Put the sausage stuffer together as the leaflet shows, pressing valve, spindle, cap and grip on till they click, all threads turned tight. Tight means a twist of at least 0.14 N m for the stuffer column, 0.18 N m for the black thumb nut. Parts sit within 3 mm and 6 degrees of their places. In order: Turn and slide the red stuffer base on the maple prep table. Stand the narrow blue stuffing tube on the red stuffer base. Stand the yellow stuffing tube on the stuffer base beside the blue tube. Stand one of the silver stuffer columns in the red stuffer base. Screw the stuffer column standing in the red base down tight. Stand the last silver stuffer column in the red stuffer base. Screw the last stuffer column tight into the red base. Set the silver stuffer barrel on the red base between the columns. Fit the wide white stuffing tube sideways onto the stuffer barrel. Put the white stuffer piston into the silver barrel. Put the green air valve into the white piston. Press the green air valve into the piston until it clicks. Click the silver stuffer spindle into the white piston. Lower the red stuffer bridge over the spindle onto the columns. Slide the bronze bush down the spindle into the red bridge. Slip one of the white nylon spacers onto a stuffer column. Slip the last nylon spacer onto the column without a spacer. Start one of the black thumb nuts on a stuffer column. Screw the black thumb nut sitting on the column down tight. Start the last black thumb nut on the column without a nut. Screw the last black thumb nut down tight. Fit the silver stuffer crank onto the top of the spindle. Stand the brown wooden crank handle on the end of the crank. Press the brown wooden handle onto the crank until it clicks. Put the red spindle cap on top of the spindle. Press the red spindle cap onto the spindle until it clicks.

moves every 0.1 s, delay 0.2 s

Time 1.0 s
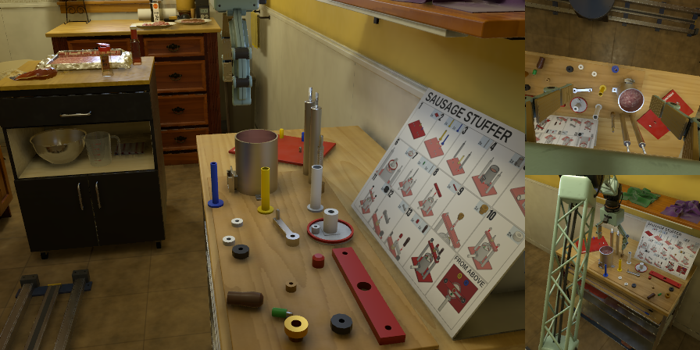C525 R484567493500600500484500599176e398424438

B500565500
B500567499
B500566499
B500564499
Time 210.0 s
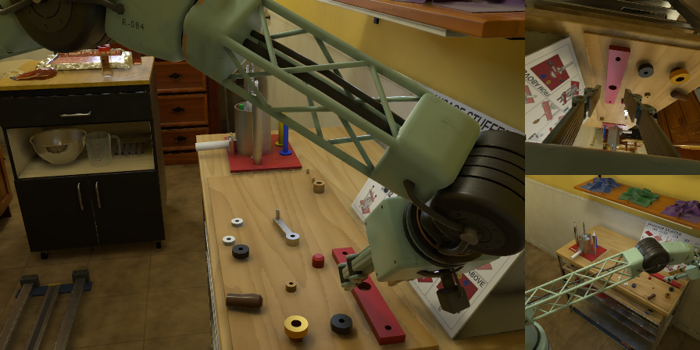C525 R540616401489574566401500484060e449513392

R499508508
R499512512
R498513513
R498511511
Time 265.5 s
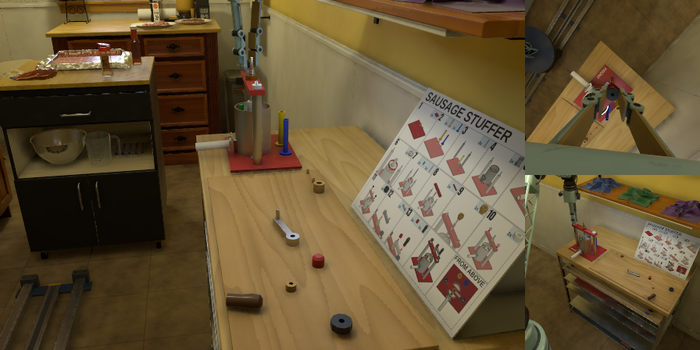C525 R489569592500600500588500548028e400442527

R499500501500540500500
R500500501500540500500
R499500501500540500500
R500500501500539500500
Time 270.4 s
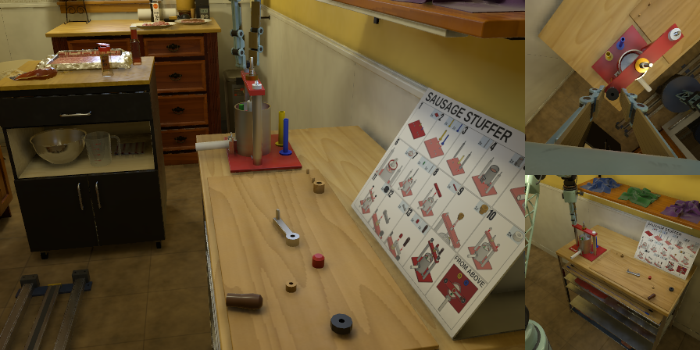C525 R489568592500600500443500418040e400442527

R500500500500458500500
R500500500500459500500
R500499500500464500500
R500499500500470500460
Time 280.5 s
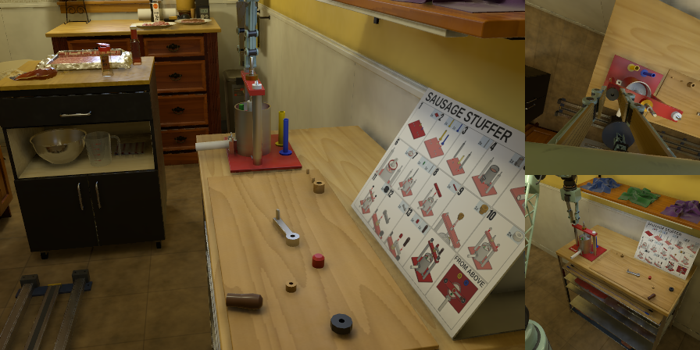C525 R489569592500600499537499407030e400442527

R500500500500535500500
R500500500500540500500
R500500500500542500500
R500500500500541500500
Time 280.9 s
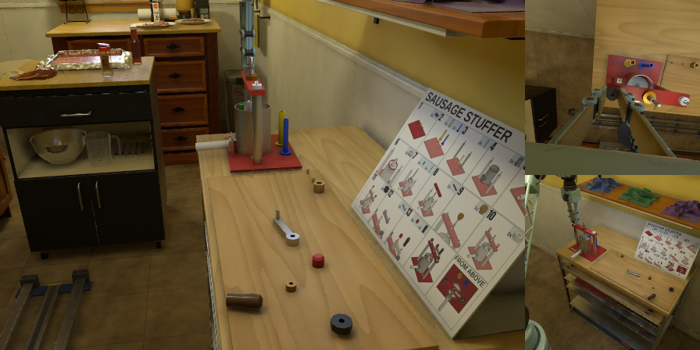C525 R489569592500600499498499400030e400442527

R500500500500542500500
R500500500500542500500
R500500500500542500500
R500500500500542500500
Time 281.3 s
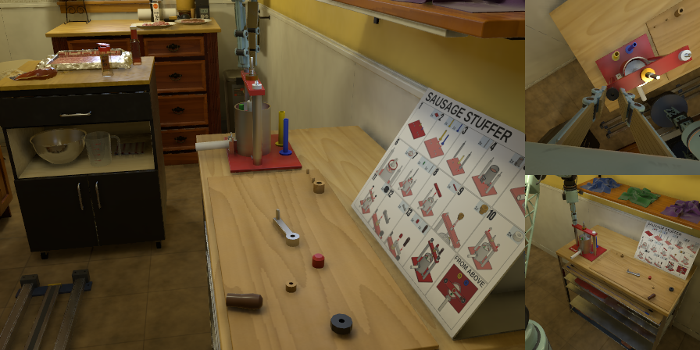C525 R489569592500600499440499420030e400442527

R500500500500542499500
R500500500500542499500
R500500500500542500500
R500500500500542500500
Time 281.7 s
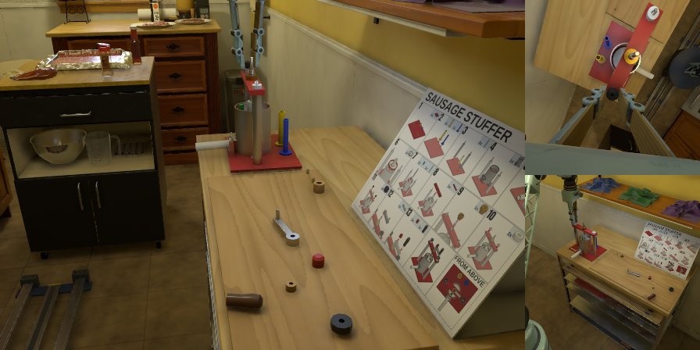C525 R489569592500600500402500478030e400442527

R500500500500541499500
R500500500500541499500
R500500500500542500500
R500500500500542500500
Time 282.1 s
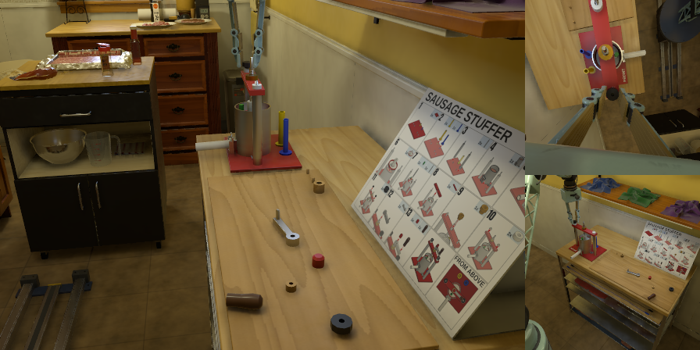C525 R489569592500600500408500539030e400442527

R499500500499542499500
R499500500499542499500
R500500500500542500500
R500500500500542500500
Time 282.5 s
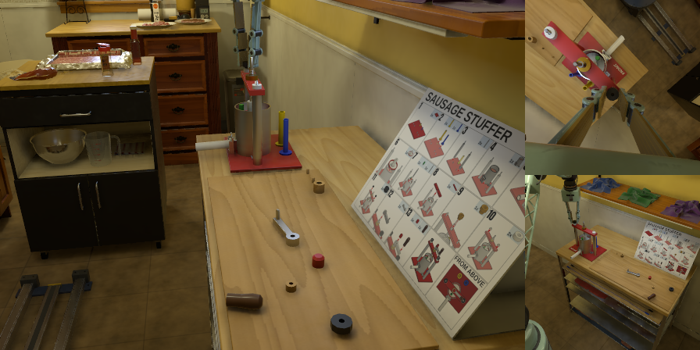C525 R489569592500600500448500586031e400442527

R500500500499542500500
R499500500500542500500
R499500500500542500500
R499500500500542500500
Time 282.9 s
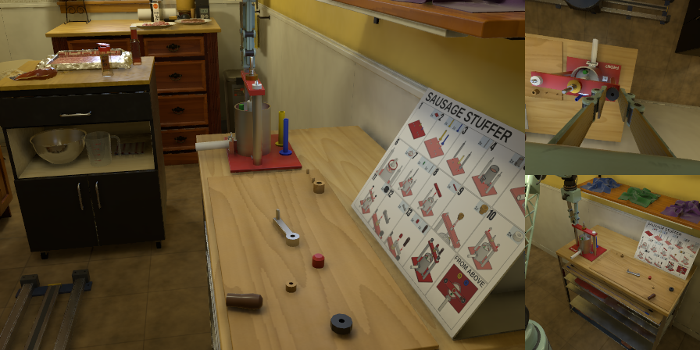C525 R489569592500600500500500600030e400442527

R500500500500542500500
R500500500500542500500
R500500500500542500500
R499500500500542500500
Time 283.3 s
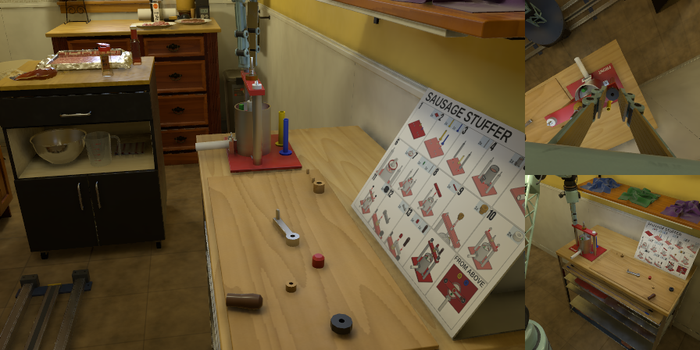C525 R489569592500600500565500576030e400442527

R499500500500542500500
R500500500500542500500
R500500500500542500500
R500500500500542500500
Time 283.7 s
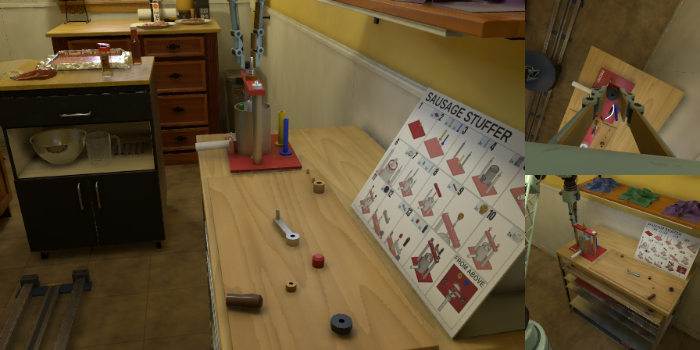C525 R489569592500600500597500523030e400442526

R500500500500541500500
R500500500500541500500
R500500501499537500500
R500500501499530500510
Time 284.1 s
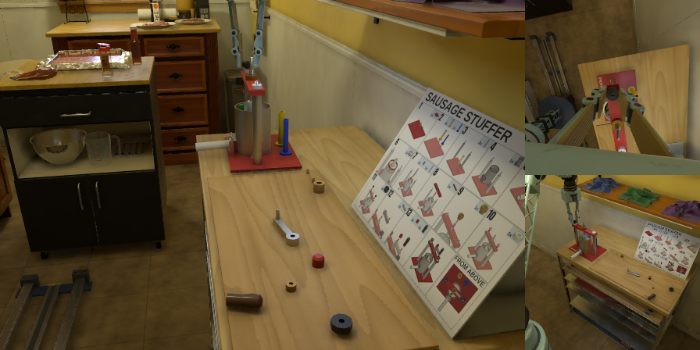C525 R489569592500600500595500470030e400442526

R500500500500517500500
R500500500500506500500
hold
hold
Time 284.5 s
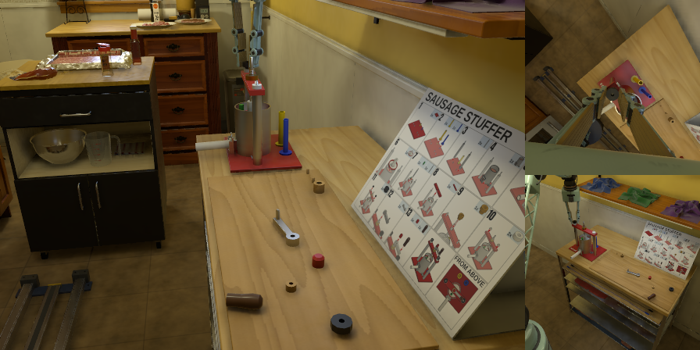C525 R489569592500600500578500438038e401442527

hold
R500500500500488500500
R500500500500475500500
R500500500500465500500
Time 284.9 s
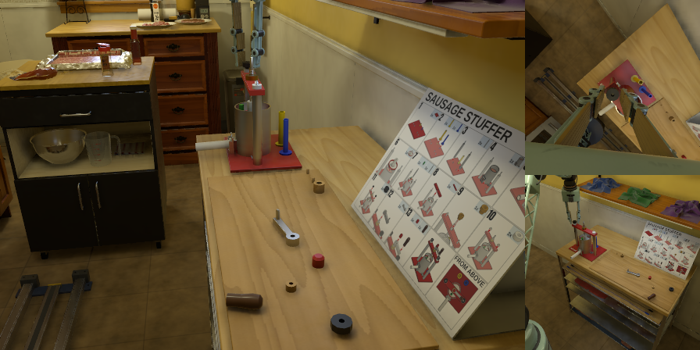C525 R489569592500600499579500439041e400442527

R500500500500460500500
R500500500500458500500
R500500500500458500500
R500500500500458500500
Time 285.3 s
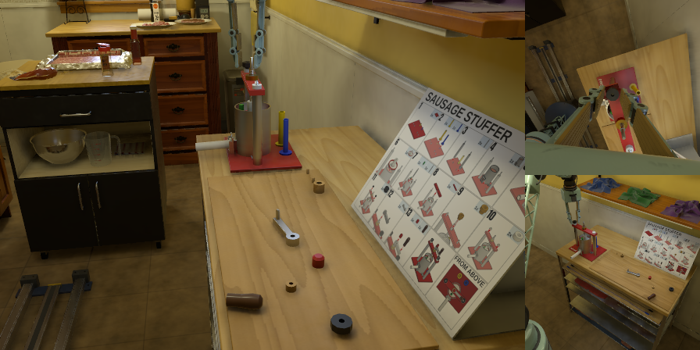C525 R489569592500600499599500488041e400442527

R500500500500458500500
R500499500500458500500
R500499500500458501500
R500500500500458501500
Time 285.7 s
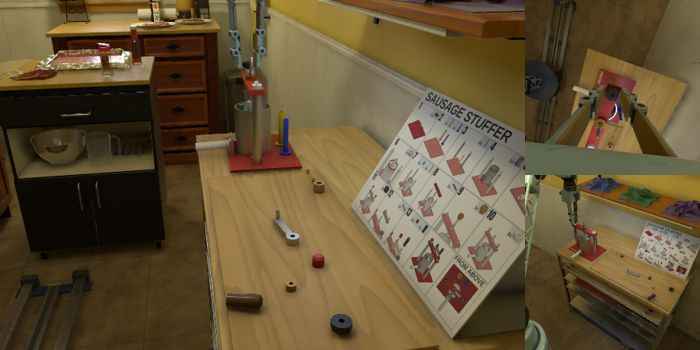C525 R489569592500600499588500548041e400442527

R500501500500459500500
R500500499500459500500
R500499500500458500500
R501500500500458500500
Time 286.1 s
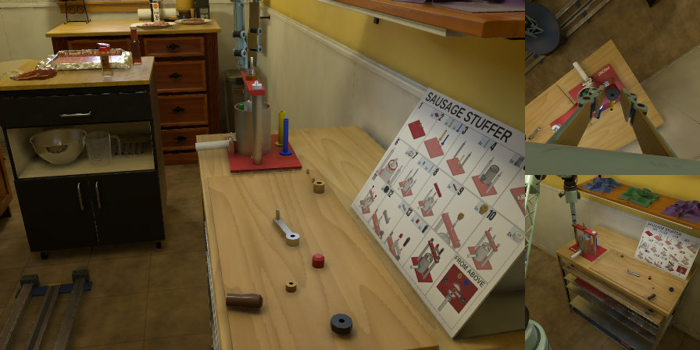C525 R489569592500600500536500593041e400442527

R500500500500458500500
R500500500500458500500
R500500500500458500500
R500500500500459500500
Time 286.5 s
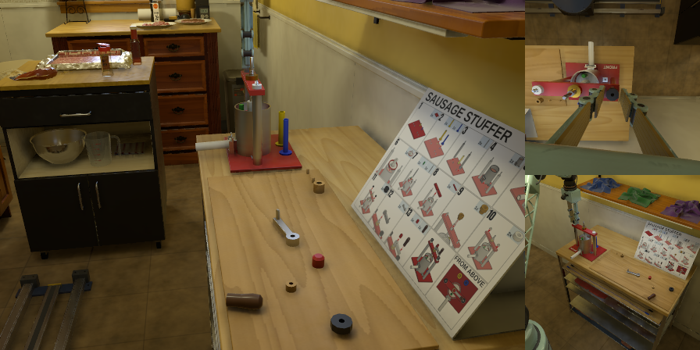C525 R489569592500600500474500597041e400442527

R500500500500458500500
R500500500500458500500
R500500500500458500500
R500500500500458500500
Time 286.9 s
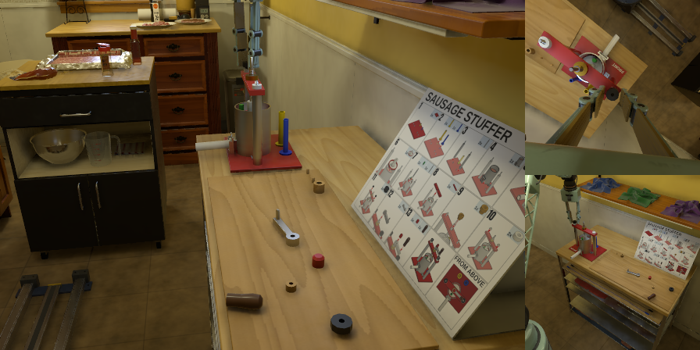C525 R489569592500600500422500563041e400442527

R500500500499458500500
R500500500499458500500
R500500500500458500500
R500500500500459501500
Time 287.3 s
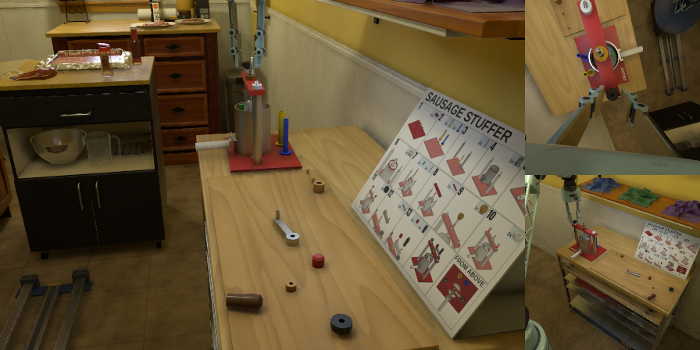C525 R489569592500600499401500513041e400442527

R500500500500458501500
R500501500500458500500
R500500499500458500500
R500499500500458500500
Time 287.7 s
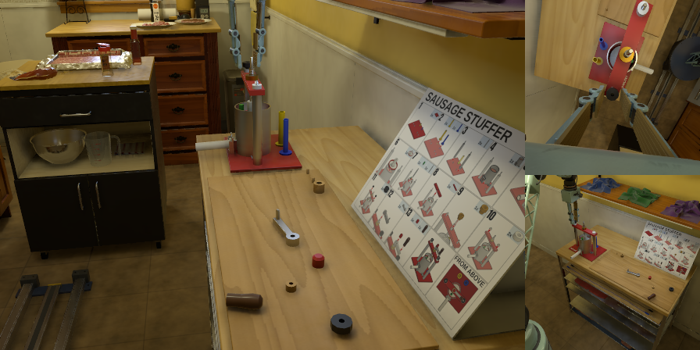C525 R489569592500600499412499453041e400442527

R500500501500458500500
R499500500500458500500
R500500500500459500500
R501500500500459500500
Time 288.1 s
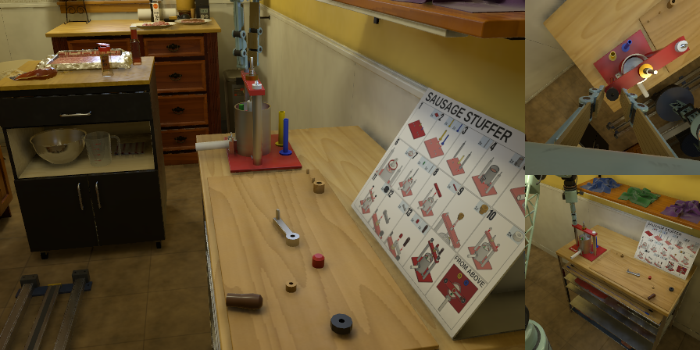C525 R489569592500600499457499410041e400442527

R500500500500459500500
R500500500500463500500
R500500500500470500500
R500500500500483501500
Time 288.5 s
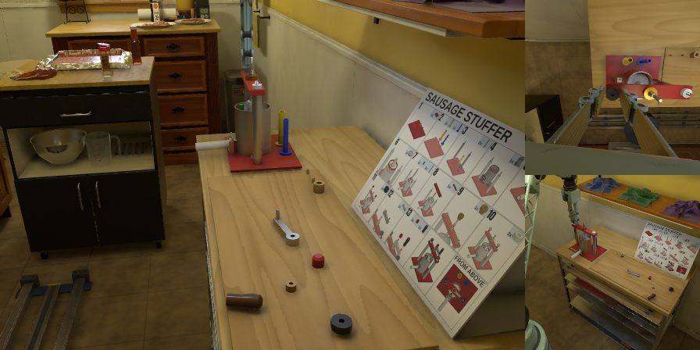C525 R489569592500600500522499402041e400442527

R500500500500494500500
hold
R500500500500500500460
hold
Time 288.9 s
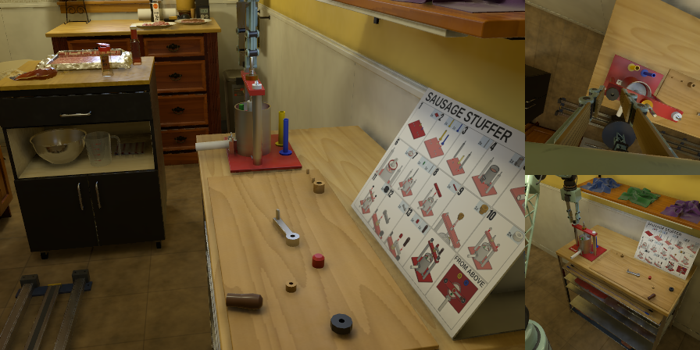C525 R489569592500600500537499407041e400442527

hold
hold
hold
hold
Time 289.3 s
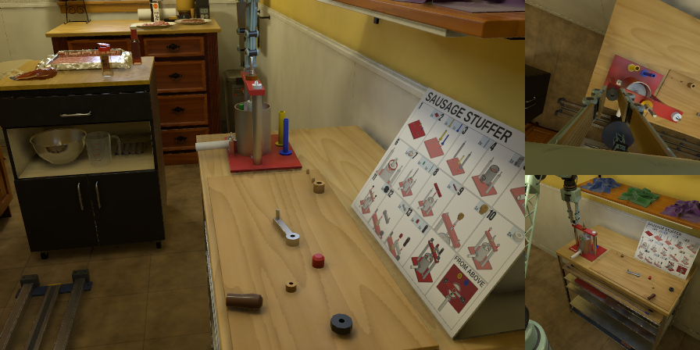C525 R489569592500600499537499407030e400442527

R500500500500513500500
R500500500500526500500
R500500500500535500500
R500500500500539500500
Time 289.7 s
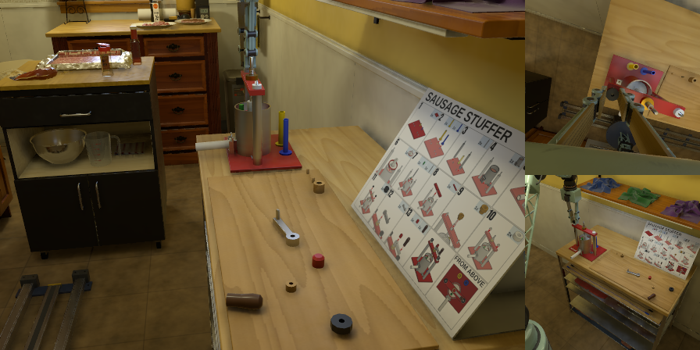C525 R489569592500600499519499402029e400442527

R500500500500541500500
R499500500500542500500
R499500500500542500500
R500500500500542500500
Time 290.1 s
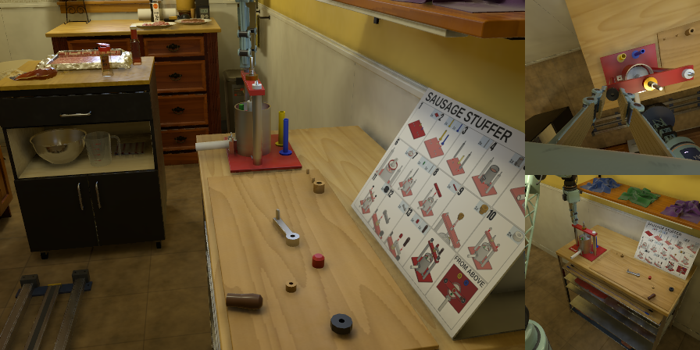C525 R489569592500600500460499408029e400442527

R500500500500542500500
R500500500500542499500
R500500500500542499500
R500500500500542500500
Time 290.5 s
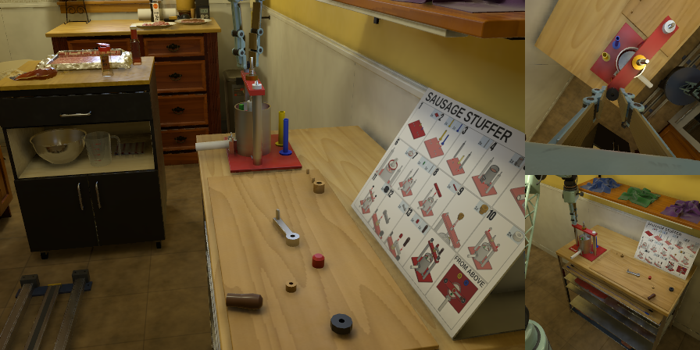C525 R489569592500600500410500456029e400442527

R500500500500541500500
R500500500500542499500
R500500500500542499500
R500500500500542500500
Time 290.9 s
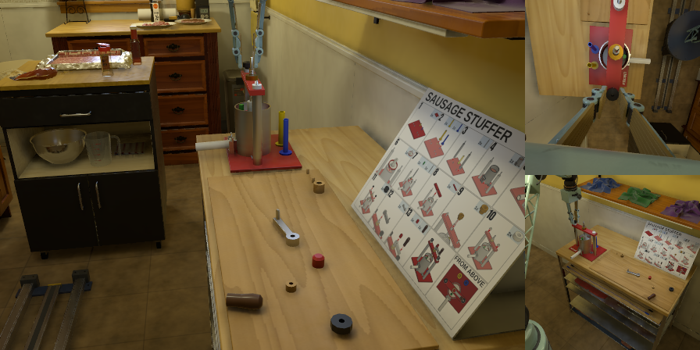C525 R489569592500600500400500509029e400442527

R500500500499542500500
R500500500499542499500
R500500500500542499500
R500500500500542499500
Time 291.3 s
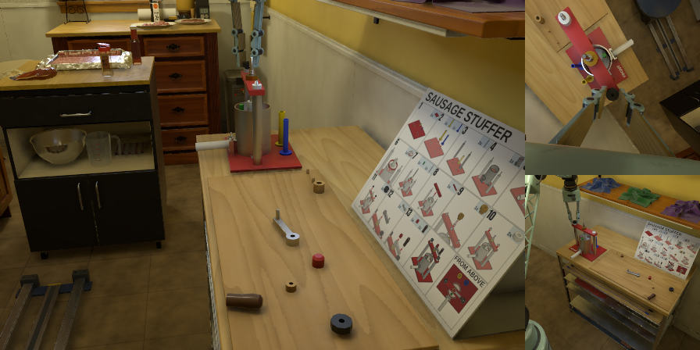C525 R489569592500600500425500566029e400442527

R500500500499542500500
R500500500499542500500
R500500500500542500500
R500500500500542500500
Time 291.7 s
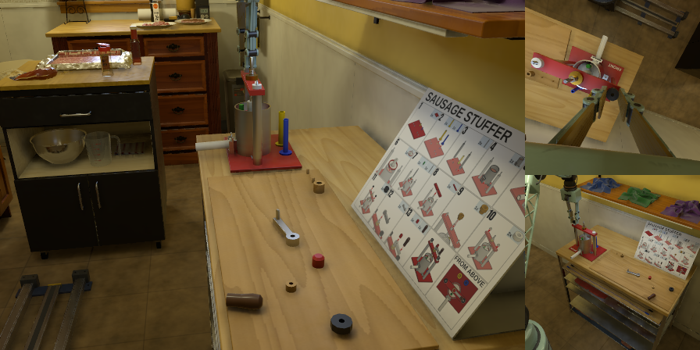C525 R489569592500600500485500599029e400442527

R500500500499542500500
R500500500499542500500
R500500500500542500500
R500500500500542500500
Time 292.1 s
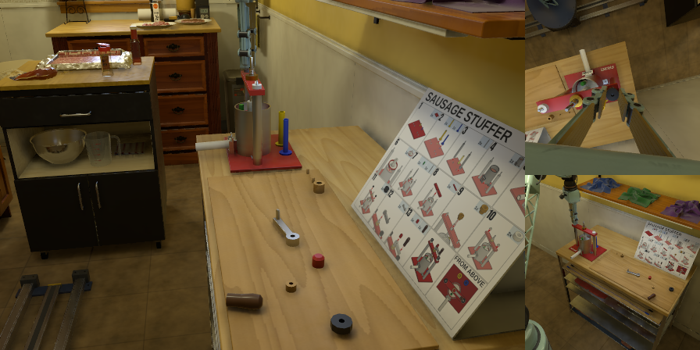C525 R489569592500600500539500592029e400442527

R500500500500542500500
R500500500500542500500
R500500500500542500500
R500500500500542500500
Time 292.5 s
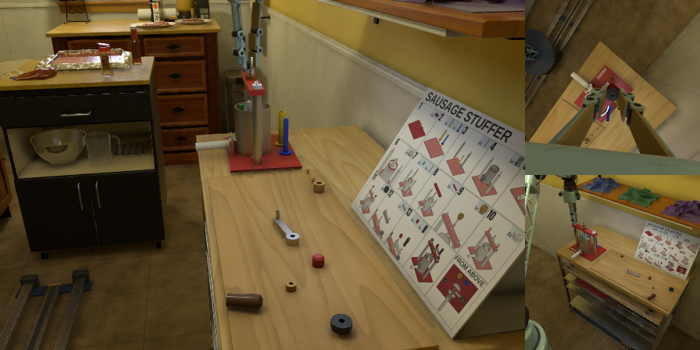C525 R489569592500600500585500552029e400442527

R500500500500542500500
R500500500500542500500
R500500500500542500500
R500500500500541500500
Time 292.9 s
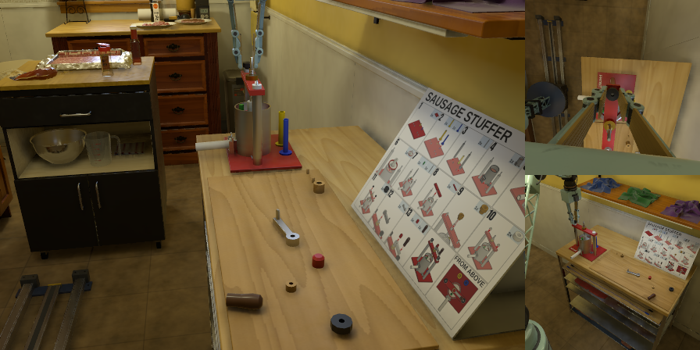C525 R489569592500600500600500492029e400442527

R500500500500536500500
R500500500500530500511
R500500500500518500500
hold
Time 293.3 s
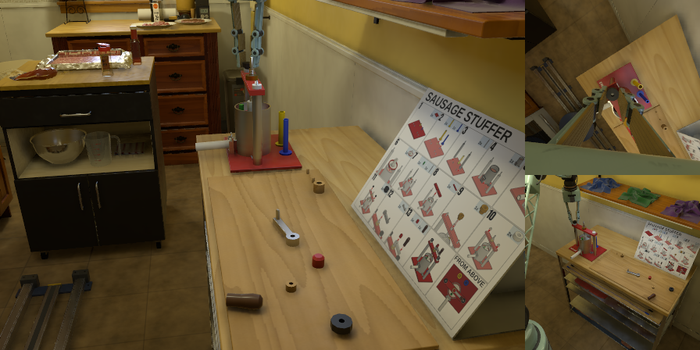C525 R489569592500600500581500442029e401442527

hold
hold
hold
R499500500500488500500
R500500500500475500500
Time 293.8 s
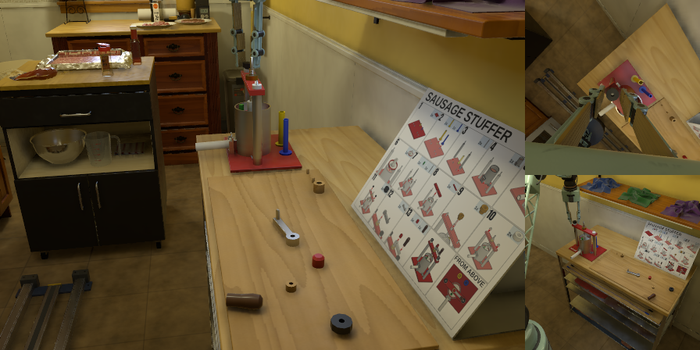C525 R489569592500600500578500437041e401442527

R500500500500466500500
R500500500500462500500
R500500500500459500500
R500500500500459500500
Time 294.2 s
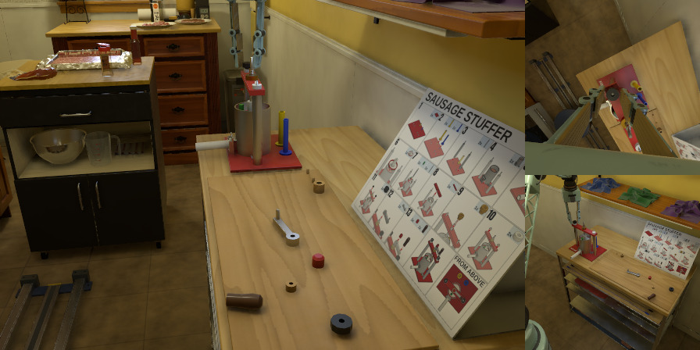C525 R489569592500600500596500471041e400442527

R500500500500459500500
R500500500500459500500
R500499500500459500500
R500500500500459500500
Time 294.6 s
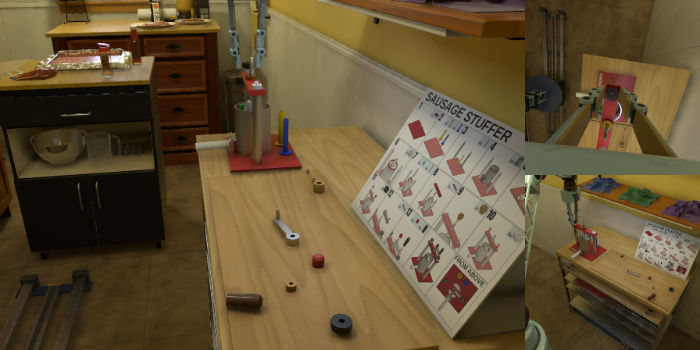C525 R489569592500600500595500531041e400442527

R500500500500459500500
R500500500500459500500
R500500500500459500500
R500500500500459500500
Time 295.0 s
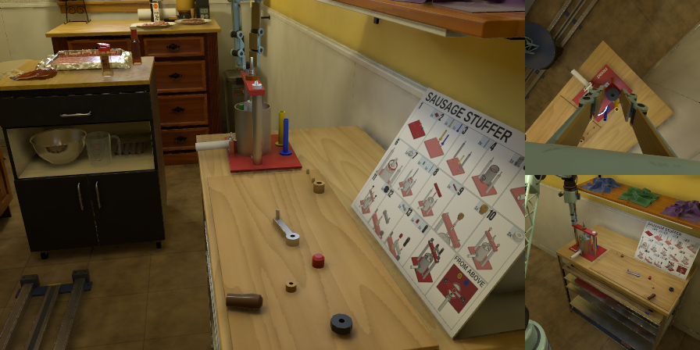C525 R489569592500600500553500585041e400442527

R500500500499459500500
R500500500499459500500
R500500500500460500500
R500500499500460501500
